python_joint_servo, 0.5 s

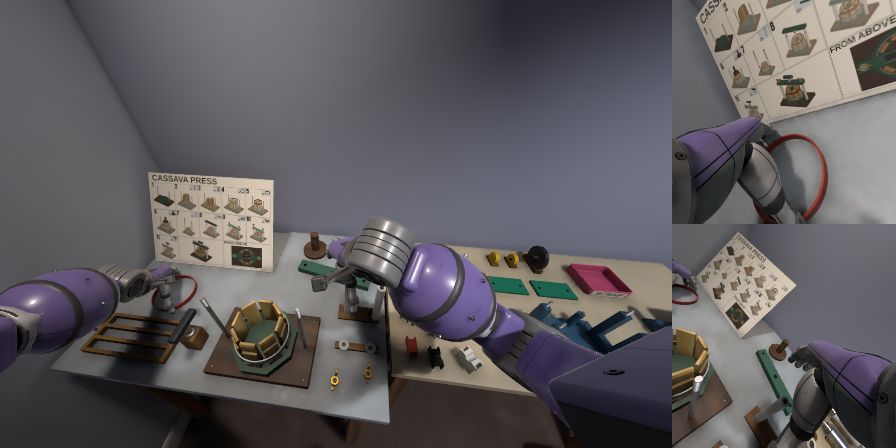R joints 44 32 -36 136 18 -106 49, 410 -120 202, 1 0 -100, 100 0 1, 96, tips 15 -24 116, 21 118 117, 4 119 118, -13 119 114. L joints 87 33 -110 41 77 -21 35, 645 331 10, 0 0 -100, -99 -11 0, 96, tips 15 15 120, 21 -113 120, 4 -113 121, -13 -109 120. Torso joints 486. Base. Camera 138 -25 606, 73 -22 -65, -29 -96 0
right.servo_j([0.769, 0.560, -0.627, 2.378, 0.315, -1.846, 0.862])
right.gripper.move(0.096)
right.move_thumb(0.015, -0.024, 0.116)
right.move_index(0.021, 0.118, 0.117)
right.move_middle(0.004, 0.119, 0.118)
right.move_ring(-0.013, 0.119, 0.114)
left.servo_j([1.514, 0.573, -1.911, 0.719, 1.345, -0.365, 0.604])
left.gripper.move(0.096)
left.move_thumb(0.015, 0.015, 0.120)
left.move_index(0.021, -0.113, 0.120)
left.move_middle(0.004, -0.113, 0.121)
left.move_ring(-0.013, -0.109, 0.120)
torso.move(0.486)
base.move(0.000, 0.000, 0.000)

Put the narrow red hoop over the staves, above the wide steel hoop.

right.servo_j([0.769, 0.561, -0.627, 2.379, 0.314, -1.846, 0.862])
right.move_thumb(0.015, -0.025, 0.116)
right.move_ring(-0.013, 0.118, 0.115)
left.servo_j([1.600, 0.657, -1.927, 0.893, 1.222, -0.432, 0.742])
left.move_thumb(0.015, 0.010, 0.122)
left.move_index(0.021, -0.105, 0.122)
left.move_middle(0.004, -0.109, 0.122)
left.move_ring(-0.013, -0.108, 0.121)
